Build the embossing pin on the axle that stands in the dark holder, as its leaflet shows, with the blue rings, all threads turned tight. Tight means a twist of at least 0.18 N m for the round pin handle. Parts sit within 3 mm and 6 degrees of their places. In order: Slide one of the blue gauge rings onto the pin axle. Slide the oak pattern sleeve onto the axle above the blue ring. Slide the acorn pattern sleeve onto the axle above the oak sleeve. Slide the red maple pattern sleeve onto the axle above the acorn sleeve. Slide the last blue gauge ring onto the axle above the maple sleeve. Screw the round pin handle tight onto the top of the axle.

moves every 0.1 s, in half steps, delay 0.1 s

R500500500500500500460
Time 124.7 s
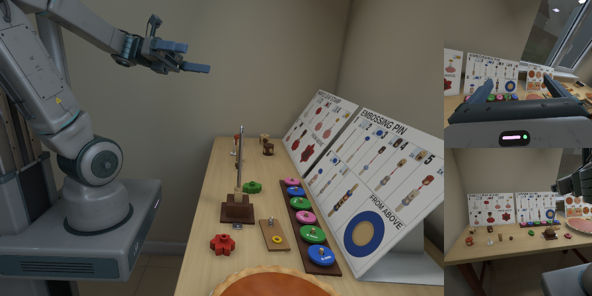C520 R486505414589508456462460416110e401473363

R510510501504502502460
R525528503510504505465
R545550507517508508500
R560568510524512511500
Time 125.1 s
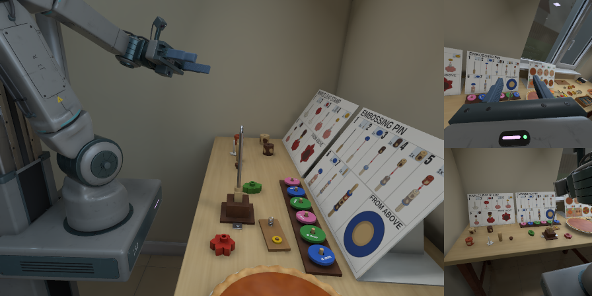C520 R491510415588514454461465415064e404471368

R570580510527514514500
R574584513527514514500
R572586514527516514500
R572586514527516514500
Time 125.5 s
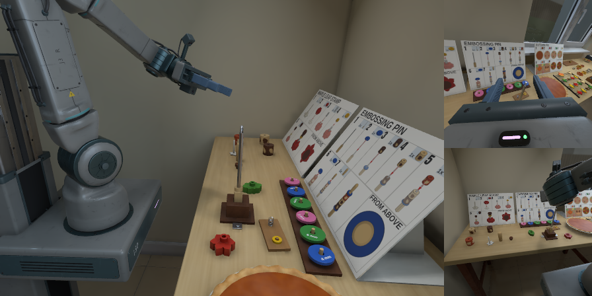C520 R504525418581529449455476414064e412468380

R572584514527518514500
R571582515526518512500
R570584518526520512500
R570584518526520512500
